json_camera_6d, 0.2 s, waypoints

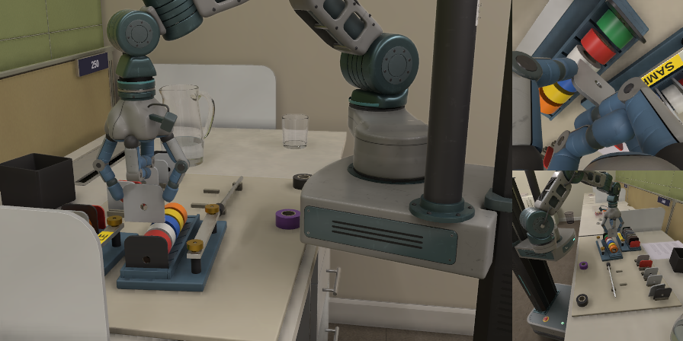R -189 35 1059, 1 96 28, -99 -2 11, 65, tips 0 -42 158, -17 0 123, 0 42 157, 22 0 94. Base. Camera 480, -1 -96 -29
{"arm": {"position": [-0.189, 0.035, 1.059], "rotation": [-0.110, 0.284, -0.953, -0.994, -0.023, 0.108], "gripper": 0.065, "thumb": [0.000, -0.042, 0.158], "index": [-0.017, 0.000, 0.123], "middle": [0.000, 0.042, 0.157], "ring": [0.022, 0.000, 0.094]}, "base": [0.000, 0.000, 0.000]}

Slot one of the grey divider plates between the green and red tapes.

{"arm": {"position": [-0.176, 0.044, 1.027], "rotation": [-0.098, 0.284, -0.954, -0.995, -0.020, 0.096], "gripper": 0.050, "thumb": [0.000, -0.034, 0.156], "index": [-0.025, 0.000, 0.110], "middle": [0.000, 0.029, 0.154], "ring": [0.023, 0.000, 0.098]}, "base": [0.000, 0.000, 0.001]}
